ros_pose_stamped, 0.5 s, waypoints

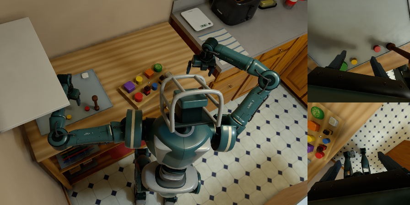R 386 -123 291, 1 0 -100, 0 -100 0, 110. L 282 567 94, 2 0 -100, -21 -98 0, 73. Base. Camera -431 215 1299, 52 -8 -85, 0 -100 10
right_pose: {position: {x: 0.3863, y: -0.1234, z: 0.2913}, orientation: {x: 1.000, y: 0.000, z: 0.003, w: 0.002}}
right_gripper: {position: 0.1100}
left_pose: {position: {x: 0.2816, y: 0.5669, z: 0.0936}, orientation: {x: 0.994, y: -0.105, z: 0.008, w: 0.000}}
left_gripper: {position: 0.0731}
base: {forward: 0.0000, left: 0.0000, turn_left: 0.000}

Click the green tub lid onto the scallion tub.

right_pose: {position: {x: 0.3865, y: -0.1233, z: 0.2913}, orientation: {x: 1.000, y: 0.000, z: 0.004, w: 0.002}}
left_pose: {position: {x: 0.1937, y: 0.6457, z: 0.0704}, orientation: {x: 0.995, y: -0.105, z: 0.007, w: -0.001}}
base: {forward: 0.0000, left: 0.0001, turn_left: 0.000}
